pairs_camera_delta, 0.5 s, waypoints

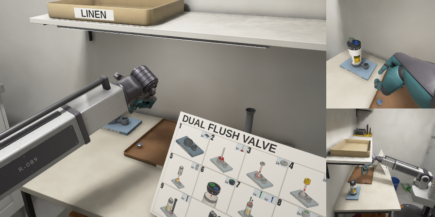R -109 2 1146, -41 72 56, 39 -42 82, 2, tips 16 33 120, 16 65 122, 6 35 83, -8 30 75, -18 31 67. Base. Camera 661, -1 -90 -44

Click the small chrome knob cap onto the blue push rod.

position x=+55 y=+103 z=-15 rotation rx=+1.2 ry=+3.7 rz=+5.6 grip=+13 thumb thumb_x=-1 thumb_y=-9 thumb_z=+2 index index_x=-1 index_y=+6 index_z=+1 middle middle_x=+0 middle_y=+2 middle_z=+3 ring ring_x=+0 ring_y=+1 ring_z=+3 little little_x=-1 little_y=+1 little_z=+4 | base forward=+0 left=+0 turn_left=+0.0
